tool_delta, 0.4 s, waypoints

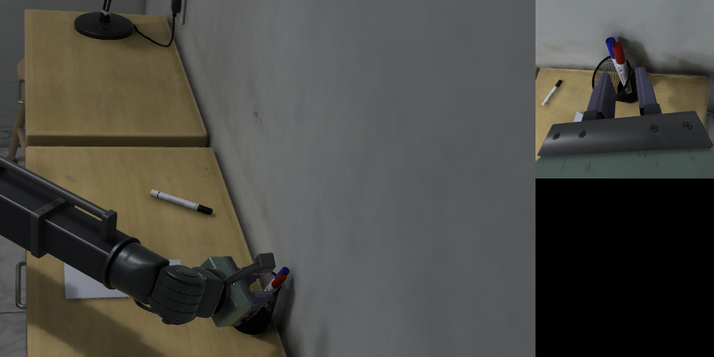R 106 854 1047, 65 40 64, 54 35 -76, 29. Camera 1725, 8 52 85, 99 -15 0

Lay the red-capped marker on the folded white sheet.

R515498532500502502500
